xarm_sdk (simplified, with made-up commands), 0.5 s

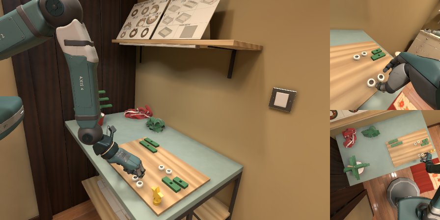R 541 -81 68, 27 31 -91, 74 -67 -1, 22, tips 15 21 124, 15 73 125, 6 43 74. Base. Camera 413 -659 520, 35 88 -30, 93 -35 8
arm.set_servo_cartesian([540.8, -81.3, 67.9, -179.7, -24.2, 47.8])
arm.set_gripper_position(198)
arm.move_thumb(15.0, 21.0, 123.9)
arm.move_index(15.2, 73.2, 125.4)
arm.move_middle(6.0, 43.5, 74.3)
base.move(0.0, 0.0, 0.0)

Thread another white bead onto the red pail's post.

arm.set_servo_cartesian([540.8, -84.0, 67.2, -179.9, -24.0, 47.7])
arm.move_thumb(15.2, 21.6, 124.0)
arm.move_index(15.1, 73.5, 125.4)
arm.move_middle(5.8, 43.8, 73.6)
